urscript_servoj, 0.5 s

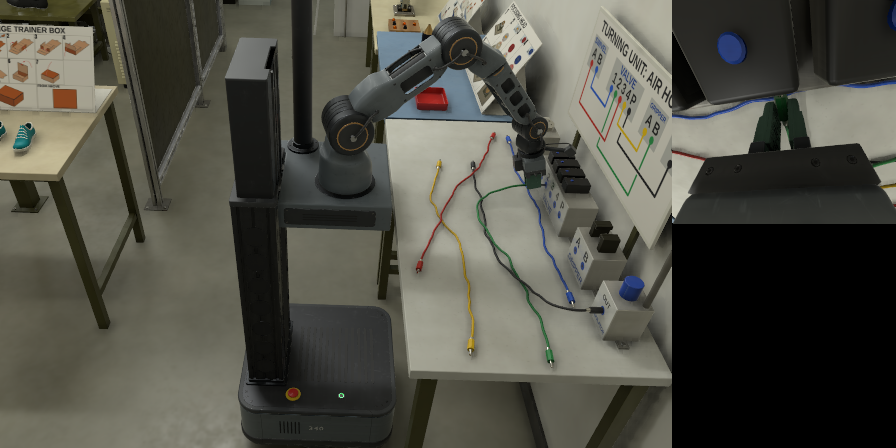R joints -13 46 94 -8 25 20, 592 109 909, 27 0 -96, 0 -100 0, 13. Torso joints 568. Base. Camera 38 -1249 1843, 0 77 -63, 100 2 3
servoj([-0.2236, 0.7976, 1.6463, -0.1479, 0.4298, 0.3470])
rq_move(219)
set_torso([0.568])
set_base([0.000, 0.000, 0.0000])

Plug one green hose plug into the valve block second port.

servoj([-0.2169, 0.8342, 1.5746, -0.1335, 0.4643, 0.3250])
rq_move(254)
set_base([0.000, 0.000, 0.0001])
